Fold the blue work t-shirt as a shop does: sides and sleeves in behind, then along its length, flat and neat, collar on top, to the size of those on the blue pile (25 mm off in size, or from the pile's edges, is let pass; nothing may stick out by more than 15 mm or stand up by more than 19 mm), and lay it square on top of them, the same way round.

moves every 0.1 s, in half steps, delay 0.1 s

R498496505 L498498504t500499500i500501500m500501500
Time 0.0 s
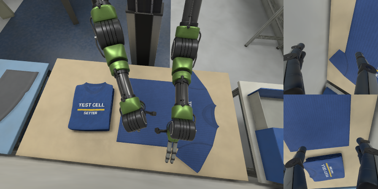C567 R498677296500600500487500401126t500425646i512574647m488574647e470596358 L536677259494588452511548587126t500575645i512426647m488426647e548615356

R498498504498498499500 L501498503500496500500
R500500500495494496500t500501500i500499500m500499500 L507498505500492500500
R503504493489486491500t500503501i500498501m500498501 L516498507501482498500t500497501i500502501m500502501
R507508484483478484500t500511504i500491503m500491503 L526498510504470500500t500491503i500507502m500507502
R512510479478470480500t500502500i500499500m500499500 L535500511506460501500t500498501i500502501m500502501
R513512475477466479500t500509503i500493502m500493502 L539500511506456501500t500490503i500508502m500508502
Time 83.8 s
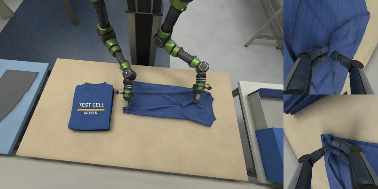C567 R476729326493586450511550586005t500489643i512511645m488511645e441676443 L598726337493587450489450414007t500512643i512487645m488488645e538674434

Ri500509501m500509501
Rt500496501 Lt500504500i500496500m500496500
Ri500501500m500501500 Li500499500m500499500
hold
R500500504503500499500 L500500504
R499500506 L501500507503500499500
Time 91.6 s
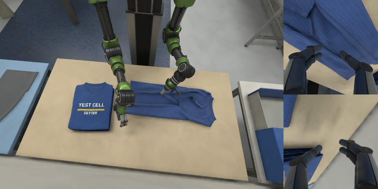C567 R469712295492580440546449427044t500469646i512530647m488530647e457669398 L543712347492600498414492449044t500531645i512470647m488470647e553674442

R497502492496538470500 L442500522501524503500
R499504497498538471500 L440502522499526502500
R499504502500538471500 L440500522499526502500
R500504504504538471500 L440502522499526502500
R502504510506540472500 L440502522501524503500
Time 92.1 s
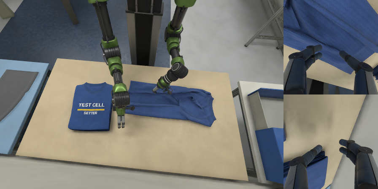C567 R469713294493580441515442420044t500469646i512530647m488530647e455669396 L532713351491600500407491465044t500531645i512470647m488470647e557674442

R503504512507540470500 L440502522501524503500
R503506517509540471500 L440502522499524502500
R504506519510540472500 L442502522500522500500
R505506524512540473500 L442502522498520499500
R505506528514540473500 L441504524499516497500
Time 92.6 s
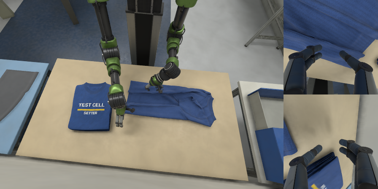C567 R469714297493585448481448417044t500469646i512530647m488530647e454669396 L520714355491600501402491480044t500531645i512470647m488470647e561674441

R506506531516542474500 L441506524499516497500
R507506534516542474500 L440508526500514496500
R508508536517542477500 L442510527499514497500
R507508538519542478500 L442512527499514497500
R509508539520544478500 L444512528499514497500
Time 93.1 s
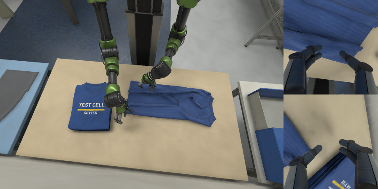C567 R471716304494591459450462422044t500469646i512530647m488530647e452669397 L509715360493600501401494490044t500531645i512470647m488470647e565674439

R509506539520544478500 L446512528499514497500
R511508540522546481500 L448512527499512497500
R510508542521546483500 L451512526499512497500
R508510541522546486500 L454512525499512497500
R508510541522546486500 L456514524499512497500
